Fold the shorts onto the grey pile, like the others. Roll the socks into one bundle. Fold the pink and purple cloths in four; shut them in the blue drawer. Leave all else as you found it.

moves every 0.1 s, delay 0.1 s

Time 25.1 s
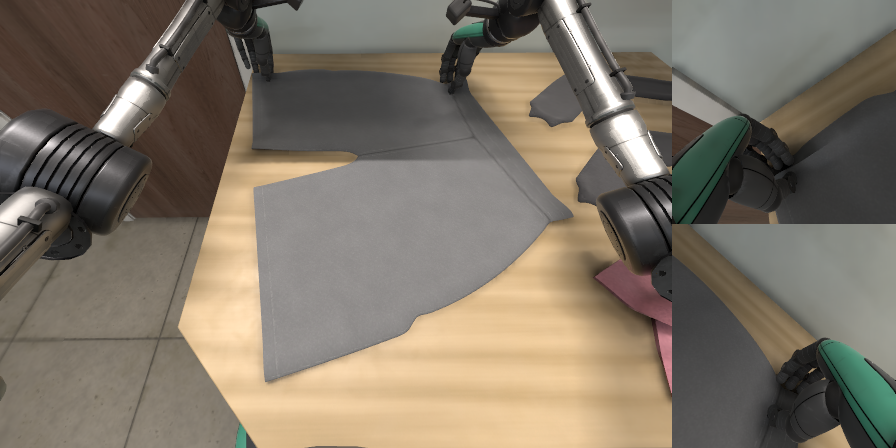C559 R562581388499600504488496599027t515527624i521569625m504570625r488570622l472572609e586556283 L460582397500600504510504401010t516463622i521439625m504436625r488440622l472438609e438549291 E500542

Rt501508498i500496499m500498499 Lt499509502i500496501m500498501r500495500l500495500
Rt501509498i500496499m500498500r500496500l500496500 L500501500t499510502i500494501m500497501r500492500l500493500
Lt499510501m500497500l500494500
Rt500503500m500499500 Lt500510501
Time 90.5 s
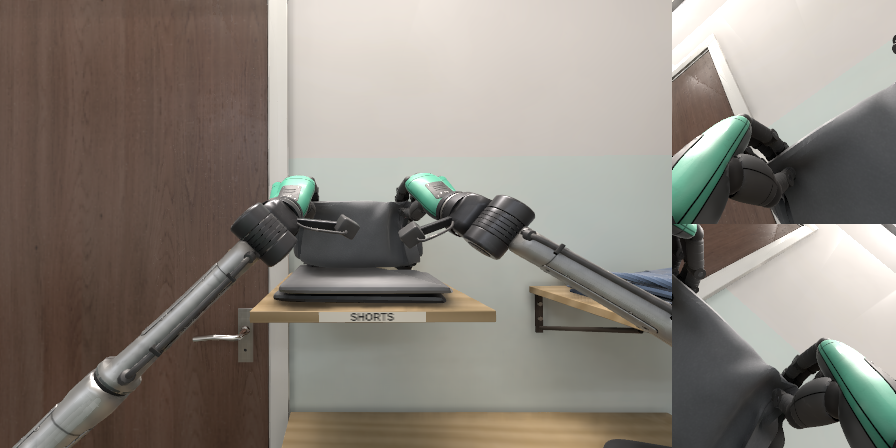C500 R535494382488530594476407527000t519546621i518562626m504559625r487554622l472556610e598548279 L487494382508530595496596471003t516457621i522438626m505439626r487443622l472443609e429559294 E502488

R500513486496500500500 L499513487496500500500
R500512486496500500500 L499513487496500500500
R500512487495500500500 L499513487495500500500
R500513487495500500500 L500513487495500500500
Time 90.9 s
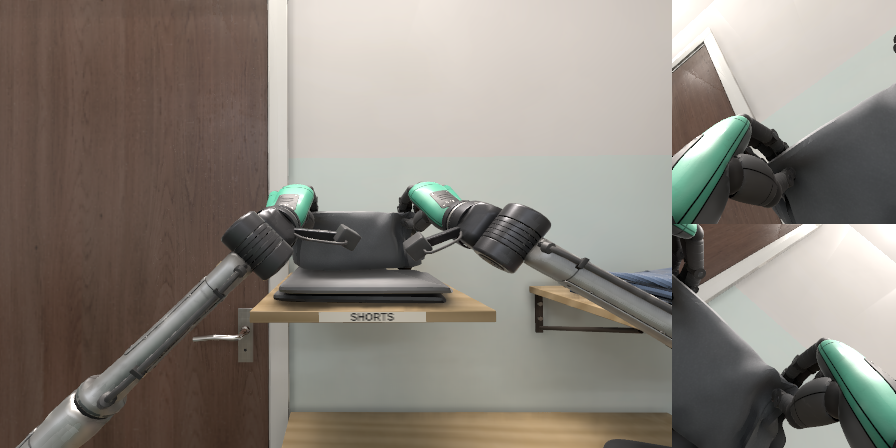C500 R535499376488535593476408532000t519546621i518562626m504559625r487554622l472556610e602550277 L487500377508534594496594466003t516457621i522438626m505439626r487443622l472443609e426563293 E502488

R500513487495500500500 L500512487495500500500
R500513487496500500500 L500513487496500500500
R500513487496500500500 L499513487496500500500e493503497
R499513488495500500500 L499513487495500500500r500502499
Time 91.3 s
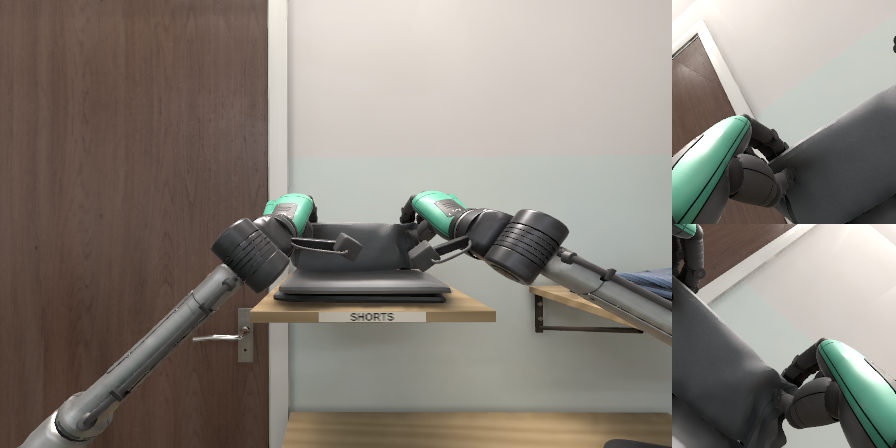C500 R535505371487541590476410537000t519546621i518562626m504559625r487554622l472556610e605551274 L487505372509540591496592460003t516457622i522438626m505439626r487443622l472443609e424565292 E502488

R500512488495500500500 L499512487495500500500
R500513487494500500500 L499513487495500500500
R500513487494500500500 L500513488494499500500
R500512488494500500500 L500513488494500500500
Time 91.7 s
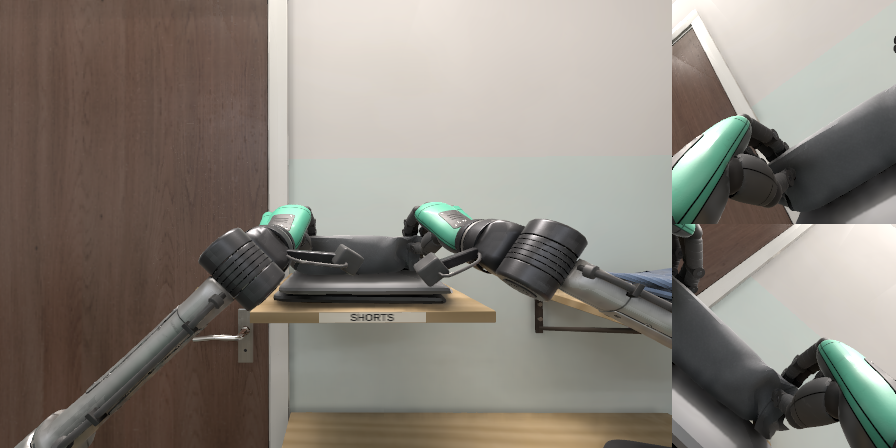C500 R535512365487548587476414544000t519546621i518562626m504559625r487554622l472556610e609552271 L487512366509546588496589454003t516457622i522438626m505440626r487444622l472443609e421568290 E502488

R500512489495500500500e506498493 L500511488495500501500
R500509491496500500500 L499509491496500501500
R500505494 L500505494
R500503496 L500503497t503475487
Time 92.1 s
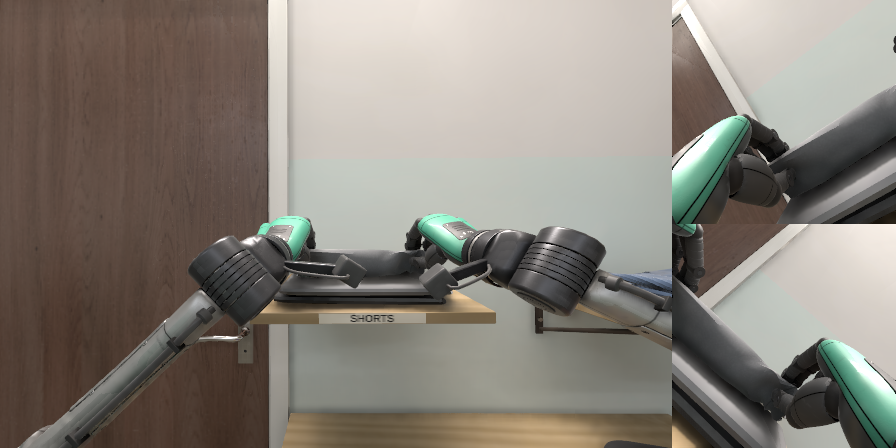C500 R535516362487553584476416549000t519545621i518562626m504559625r487554622l472556610e610552269 L487516363508552585495586449003t516457622i522438626m505440625r487444622l472443609e420569290 E502488

hold
hold
hold
R500500498 L500501497
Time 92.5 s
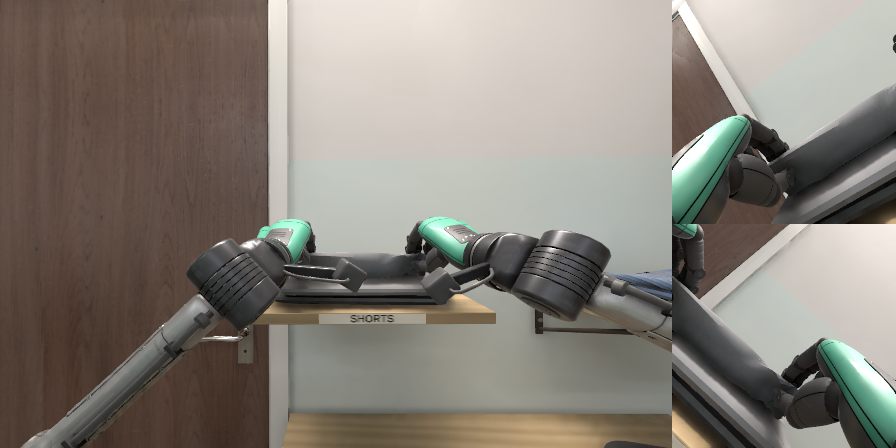C500 R535517361487553584476416550000t519545621i518562626m504559625r487554622l472556610e611553268 L487517362508552585495585448003t516457622i522438626m505440625r487444622l472443609e420569290 E502488

R500503497 L500503496
R500504496 L499505496
R500504495 L499504496
R500504495 L500504495
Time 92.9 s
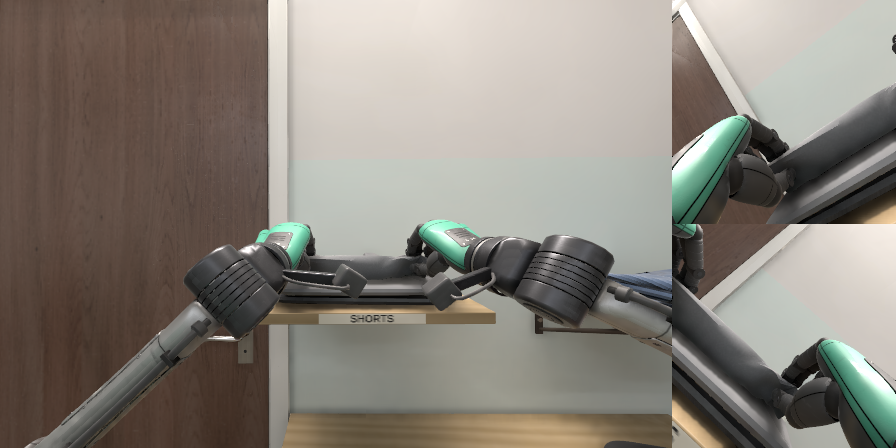C500 R535519360487553584476416550000t519545621i518562626m504559625r487554622l472556610e611553268 L487519361508552585495585448003t516457622i522438626m505440625r487444622l472443609e420570289 E502488

R500504496 L500504495
R500503497
R500501498
hold
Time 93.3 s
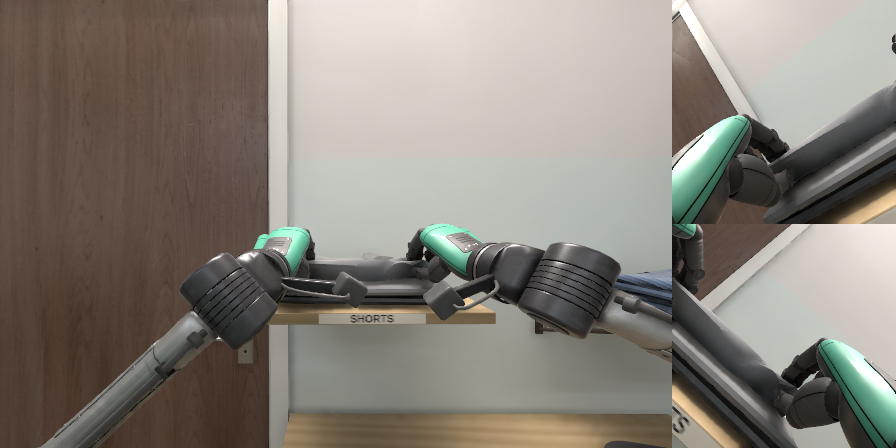C500 R535520359487553584476416549000t519545621i518562626m504559625r487554622l472556610e612554267 L487520360508552585495585448003t516457622i522438626m505440626r487443622l472443609e419572289 E502488

hold
R500498499 L500498499
R500497499t500517492i502482494m500493497r500501499l500501500 L500497499499500500500t502482492i499515495m500508497r501501500l500499500
R500496499t497499500i503494498m500501499r500508500l500506500 L500496499t500499499i499505498m499501499r500495500l500493500
R500495499t496490502i503497499m500501500r500507500 L500496499t499508502i499501500m499499500l500494500
R500495499t496482502i502504499m500507500r501509500l499510500 L499496499t499516503i499494500m499493500r500492499l500493500
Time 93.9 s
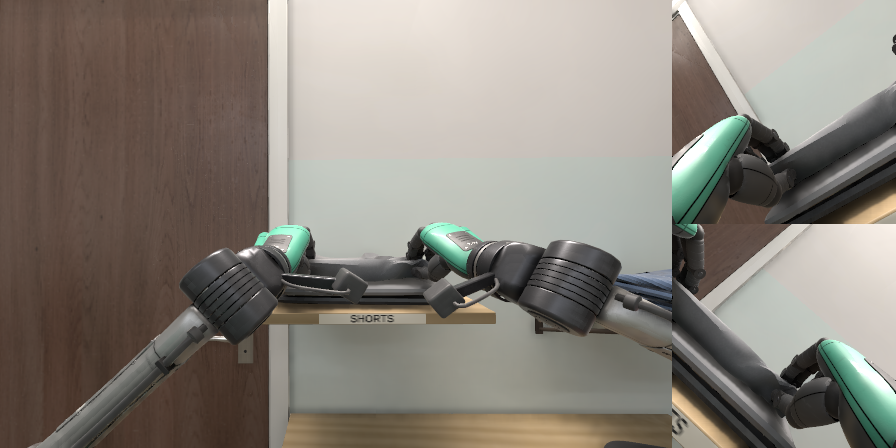C500 R535519359487553584476417550001t519544622i519562626m504560625r487556622l472557610e612554267 L487519360508553584495585447005t516458622i522439626m504439626r487442622l472441609e420571289 E502488

R500495499t497488502i501502500m500502500r500503500l500504500 L499495499t499511502i500498500m500498500r500497499l500497500
R500496499499500500500t498486501i500507500m500506500r500506500l500507500 L500495500t499512501i500494500m500494500r500494500l500493500
R500496500t500496500i500503500m500502500r500503500l501503500 L500495500t500502500i500499500m500499500r500498500l500497500
R500496500t500494500i500507500m500507500r500508500l501508500 L500496500t500504500i500494500m500494500r500493500l500493500
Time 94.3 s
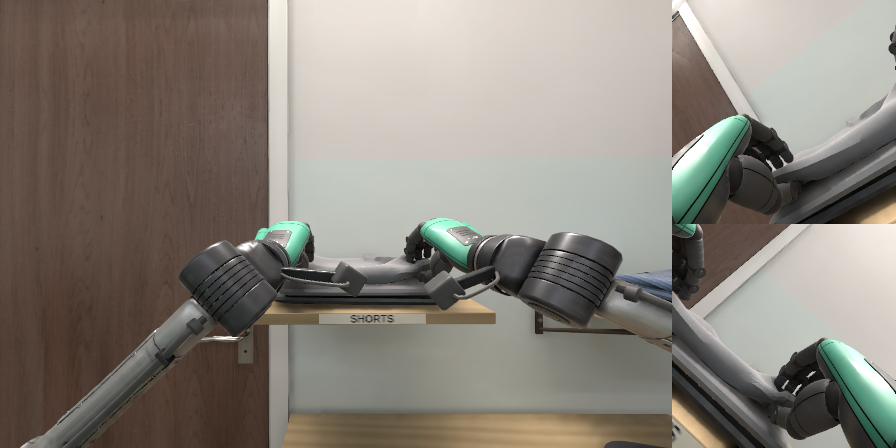C500 R535518359487554583476417550022t515527625i521564625m504564625r487564622l472566610e612553268 L487518360508553584495585447023t515473625i521435626m504435626r487435621l472434610e420570290 E502488

R499496499t501495500i500507500m500507500r500508500l500508500 L500496499t500505500i500493500m500493500r500493500l500492500
R499497496t500496500i500506500m500506500 L500497496
R500498493 L500498492
R501499489 L500499489
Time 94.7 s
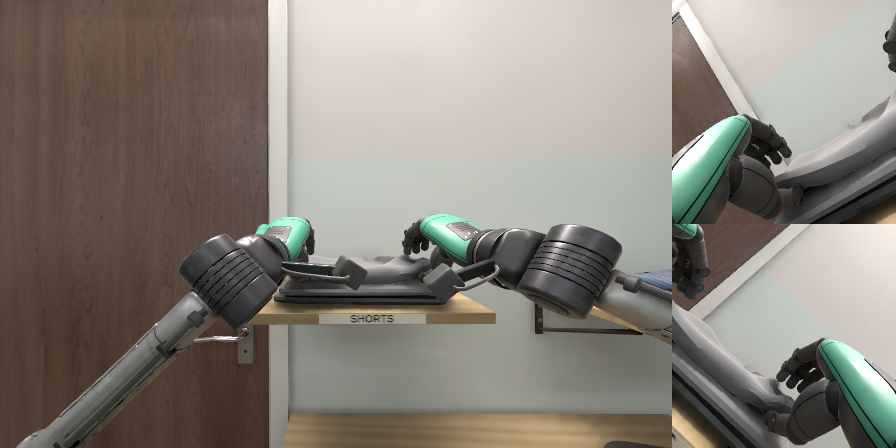C500 R535516358487554583476417550037t515521624i521573625m504573625r487574622l472575610e612552267 L487516359508553584495585447038t515479625i521427626m504427626r487427622l472424610e420569290 E502488

R500499486 L500499487
R499499485 L499499485
R499499483 L499499483e496498499
R500499481 L499499480e496498499
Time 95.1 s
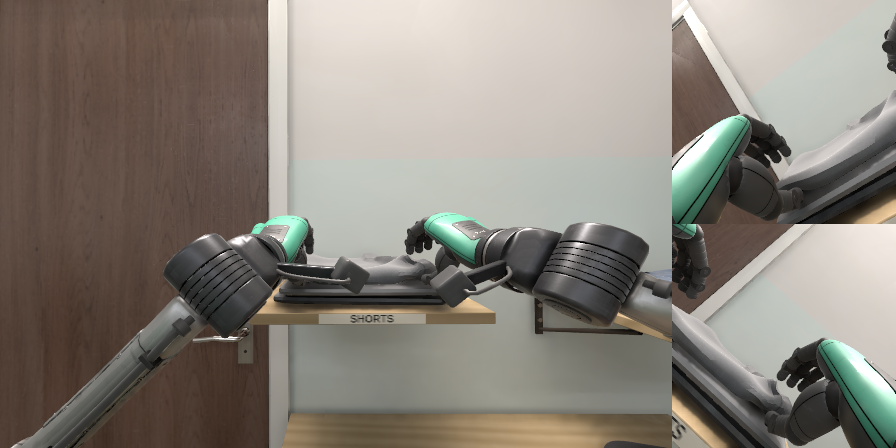C500 R535516354487554583476417550038t515520624i521573625m504573625r487574622l472576610e613552266 L487516355508553584495585447039t515480625i521426626m504426626r487426622l472424610e420570290 E502488

R500499478 L500499478e497498500
R500498476e508495489 L500499475e498499500
R499498473500500500500 L500499473e499498500
R499498470 L499498470e500497500
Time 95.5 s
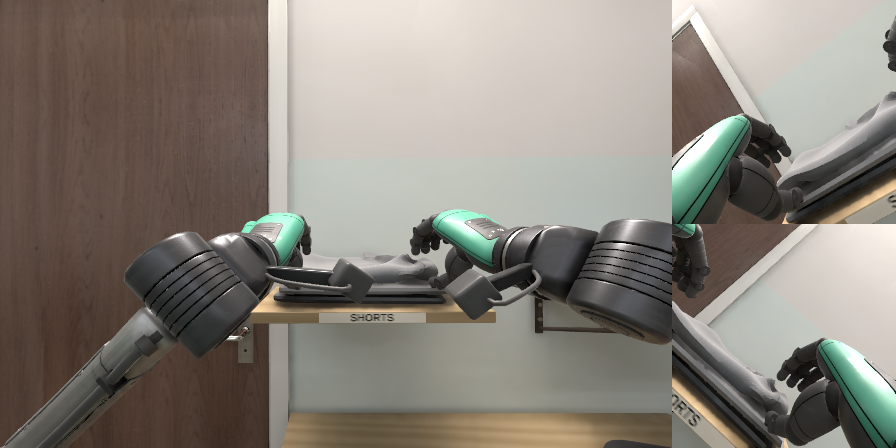C500 R535516345487554583476417550038t515520624i521573625m504573625r487574622l472576610e616551262 L487516346508553585495585447039t515480625i521426626m504426626r487426622l472424610e418569289 E502488

R499499466 L499499467e501496501
R499499464 L499499465e502495502
R500498464 L500498464e504493503
R499498466 L500498465
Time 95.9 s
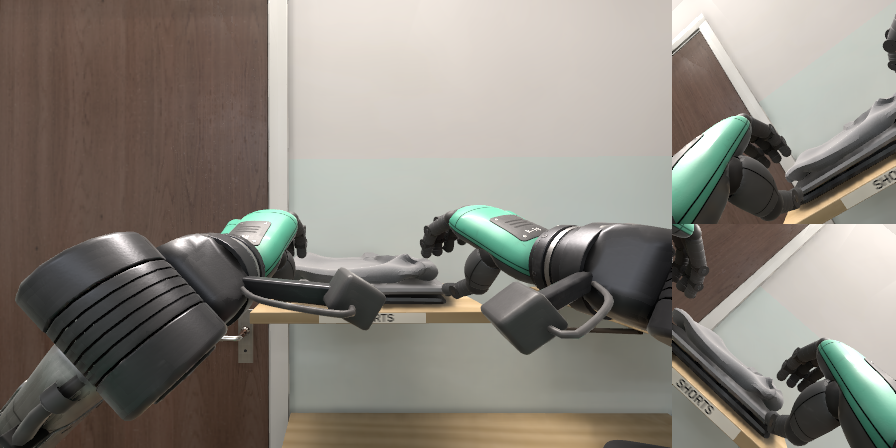C500 R535515330487554584477417550038t515520624i521573625m504573625r487574622l472576610e620549255 L486515331508553585495585448039t515480625i521426626m504426626r487426622l472424610e419567290 E502488

R499498468 L500498468
R499499474 L499499474
R500498481 L499499480
R499498490 L500499489
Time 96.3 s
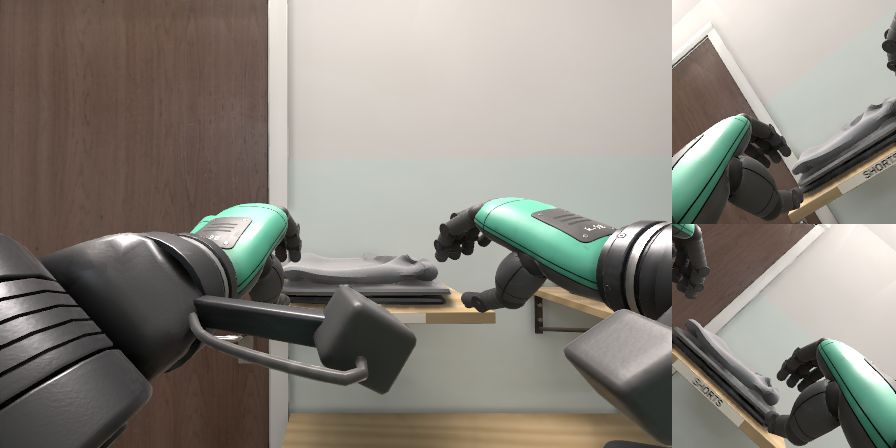C500 R535515318488554583477417550038t515520624i521573625m504573625r487574622l472576610e622548251 L486515319508553585495585448039t515480625i521426626m504426626r487426622l472424610e421565291 E502488

hold
L500500500
R500500500
hold
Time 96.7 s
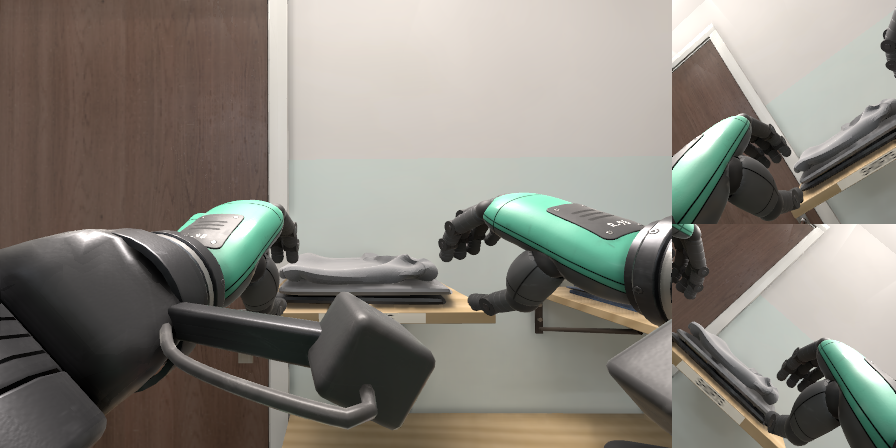C500 R534514317488554583477417550038t515520624i521573625m504573625r487574622l472576610e622547251 L486515317508553584495585447039t515480625i521426626m504426626r487426622l472424610e422564291 E502488

hold
hold
L501500501
hold
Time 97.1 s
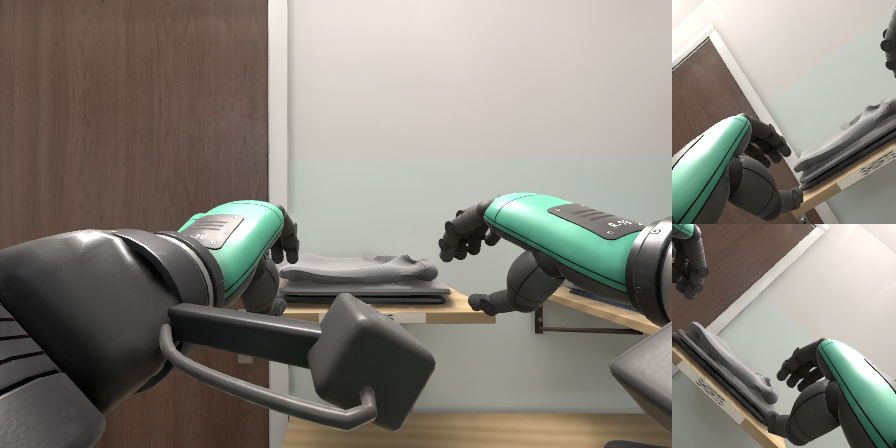C500 R534514316488554583477417550038t515520624i521573625m504573625r487574622l472576610e622547251 L486515317508553584495585447039t515480625i521426626m504426626r487426622l472424610e421564291 E502488

hold
hold
R500494501499501502500r500499500 L496500501499500500500
R499487504497503503500t500502500i500498500m500498500r500498500l500499500 L492500503498500500500
R497476511494506506500t500505500i500499500m500499500l500498500 L485500507496501500500
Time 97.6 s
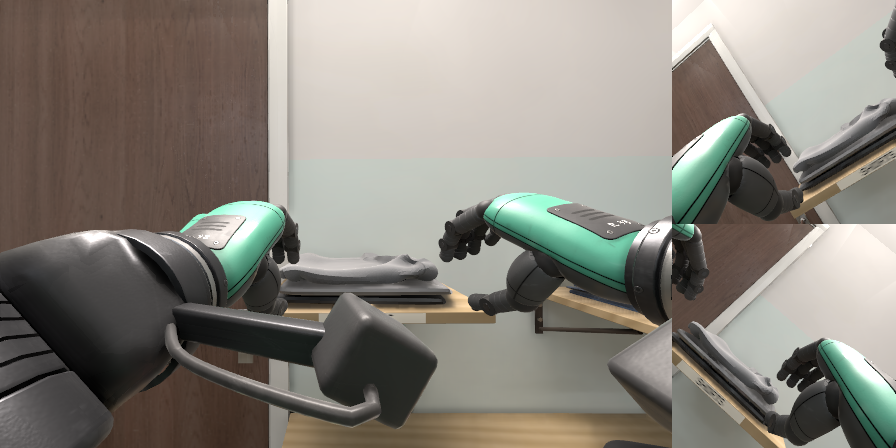C500 R534513317487554583478417551038t515520624i521573625m504573625r487574622l472576610e620546254 L486515318508554584495584447039t515480625i521426626m504426626r487426622l472424610e421565291 E502488

R495468517492508507500t500502500i500499500m500498500r500497500l500499500 L480500510495501501500
R494467523490508508500t500503500i500499500l500498500e469473535 L477500511494501501500
R493472526488508507500t501507498i500496499m500497499r500498500l500497500e469473529 L478499510493501501500e486502494
R493477531486507503500t500500499i500499500m501500500 L481499508494501501500
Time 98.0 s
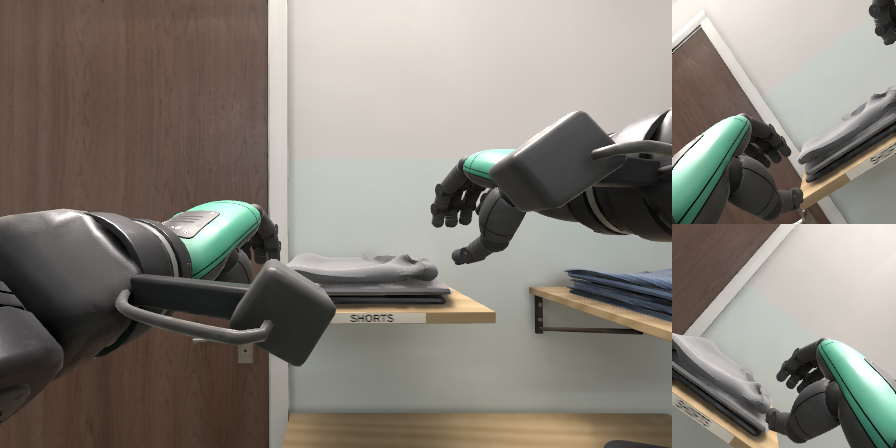C500 R533503323490562578490421561033t515524624i521572625m504571625r487571622l472574610e612539265 L479515321509559580494581442039t515480625i521426626m504426626r487426622l472424610e417567289 E502488

R493480535485505500500t500504499i500499500m500499500r500498500 L483498507495500501500
R492484540484503498500t499498501m500499500 L485500507495500500500
R491486544484503498500t500500501m500499500l501499500 L486499507495500500500
R490489547485503497500t501507498i500495499m500497499 L488499505495500501500
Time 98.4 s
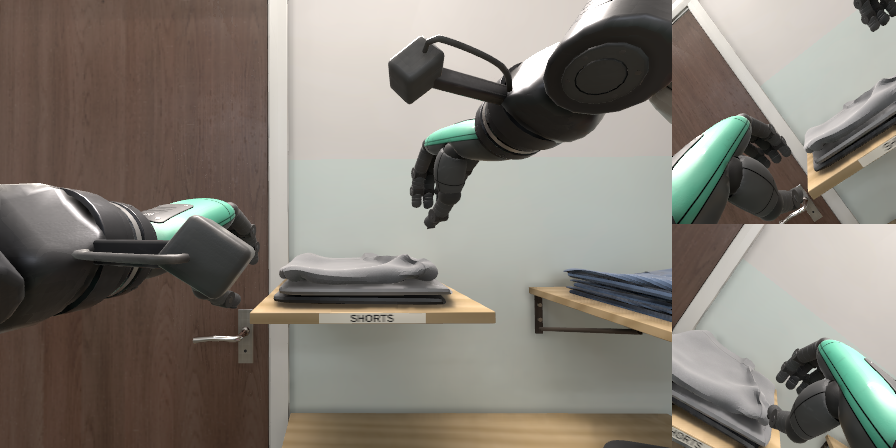C500 R530495336494577563497436577027t515527623i521570625m504570625r487569622l472571610e598529275 L472515324509565575493576435039t515480625i521426626m504426626r487426622l472424610e413567287 E502488

R490492547486502497500t500500501i500498500m500498500r500499500l500499500 L489499504496500501500
R492495538489502498500t500502500m500499500 L492499502497500500500
R495497526493502499500t499496501i500501501m500500501 L496499501498500500500
R499499513498501500500 L499499500
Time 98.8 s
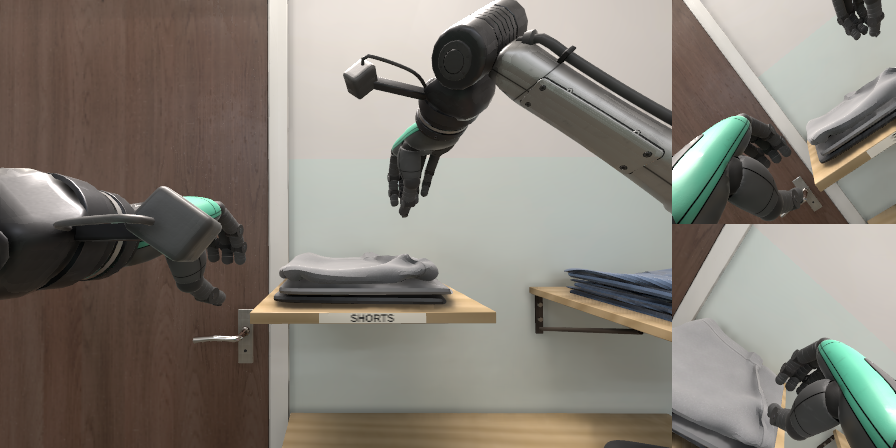C500 R526492354499590544497456590024t515529624i521568625m504568625r487568622l472570610e579519280 L467515326508570571492571430039t515480625i521426626m504426626r487426622l472424610e412567286 E502488

hold
Ri500499500
hold
hold
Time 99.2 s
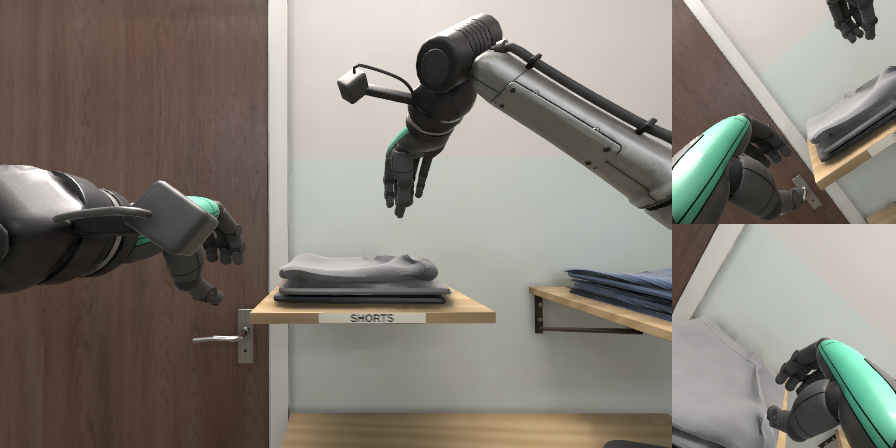C500 R526492356499590544498456590026t515527624i521567625m504568625r487568622l472570610e578520281 L467515326508570571492571430039t515480625i521426626m504426626r487426622l472424610e412567287 E502488

hold
hold
R500500501
hold
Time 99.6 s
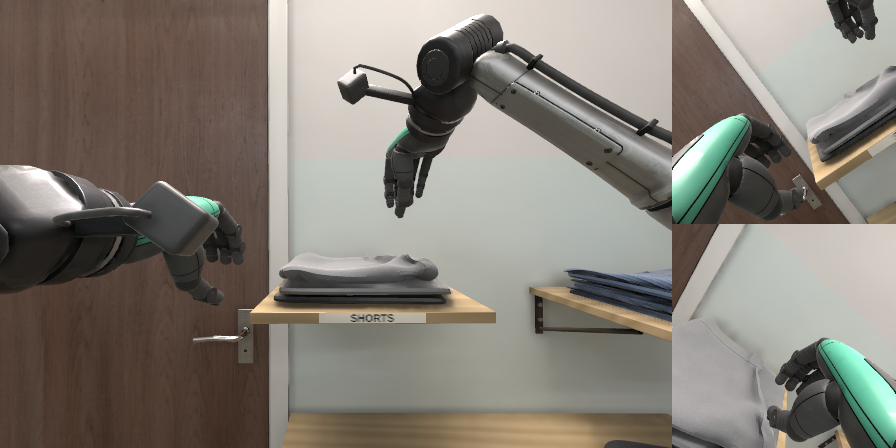C500 R526492357499590544498456590026t515527624i521567625m504568625r487568622l472570610e578520281 L467515326508570571492571430039t515480625i521426626m504426626r487426622l472424610e412567287 E502488

hold
hold
R500504502498500500500i500501500r500501500e500498499
R501509505496500500500t500498500m500501500l500501500
R501517510493500500500
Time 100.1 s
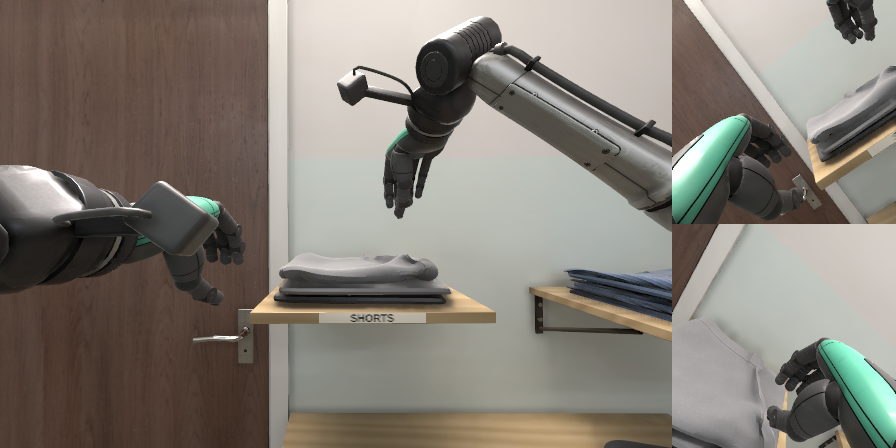C500 R526494357499591542498458591026t515526624i521567625m504568625r487568622l472570610e578519281 L467515326508570571492571430039t515480625i521426626m504426626r487426622l472424610e412567287 E502488

R501523514490500500500t500498500i500502500m500502500r500502500l500502500
R501527515487500500500
R501526513487500500500t500499500
R501523508489500499500
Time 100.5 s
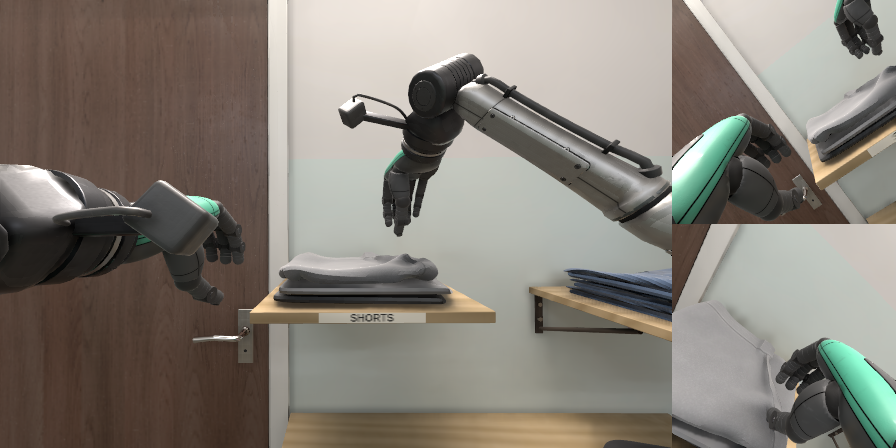C500 R526502362499595531498469595030t515524624i521569625m504570626r487570622l472572610e575521282 L467515326508570571492571430039t515480625i521426626m504426626r487426622l472424610e412566287 E502488

R501521504492500499500
R501520502495500500500
R502519501496500500500
R502515501496500500500
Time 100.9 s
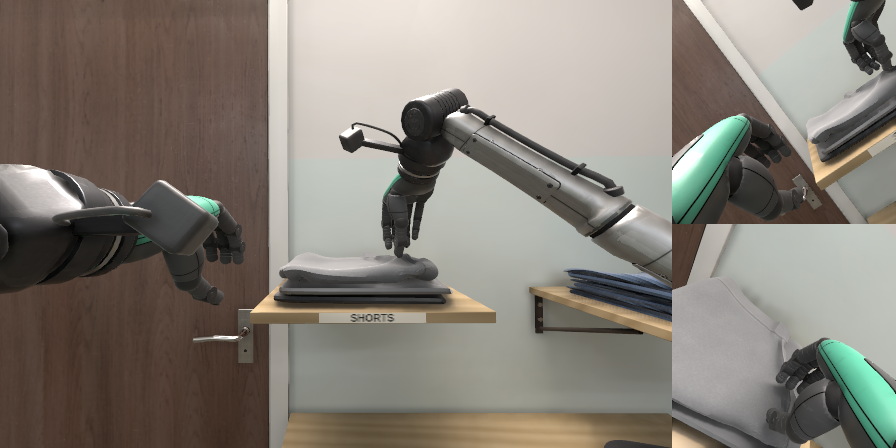C500 R527511364500598519498481598031t515524624i521570625m504570626r487570622l472572610e573523284 L467515326508570571492571430039t515480625i521426626m504426626r487426622l472424610e412566287 E502488

R503512501497500500500
R504508500498500500500
R506505499
R508502499499500500500
